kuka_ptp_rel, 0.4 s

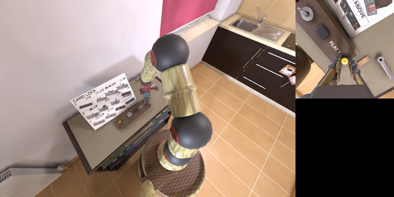R joints 10 8 40 104 0 28 -78, 482 -81 76, 0 0 -100, 93 -38 0, 22. Torso joints 257. Base. Camera 37 157 905, 47 -26 -84, -49 -87 0

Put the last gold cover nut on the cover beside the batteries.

PTP_REL {A1 -0.11, A2 -0.22, A3 0.15, A4 0.17, A5 -0.35, A6 -0.28, A7 48.14}
GRIP(14.0)
